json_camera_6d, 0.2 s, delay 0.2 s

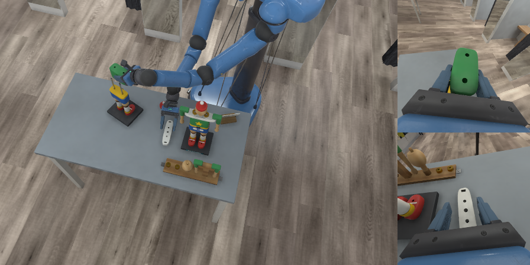R -172 -25 1772, -16 98 13, -99 -16 2, 60. L -375 -284 1536, -70 -20 69, 58 -71 39, 54. Base. Camera 1637, 5 -45 -89
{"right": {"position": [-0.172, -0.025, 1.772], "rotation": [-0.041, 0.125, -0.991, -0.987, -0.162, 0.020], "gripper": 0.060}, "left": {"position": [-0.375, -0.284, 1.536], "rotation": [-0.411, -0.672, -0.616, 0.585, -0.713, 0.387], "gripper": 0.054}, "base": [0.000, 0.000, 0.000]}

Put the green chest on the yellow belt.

{"right": {"position": [-0.172, -0.026, 1.772], "rotation": [-0.041, 0.125, -0.991, -0.987, -0.161, 0.020], "gripper": 0.060}, "left": {"position": [-0.407, -0.279, 1.537], "rotation": [-0.409, -0.672, -0.617, 0.582, -0.713, 0.390], "gripper": 0.044}, "base": [0.000, 0.000, 0.000]}
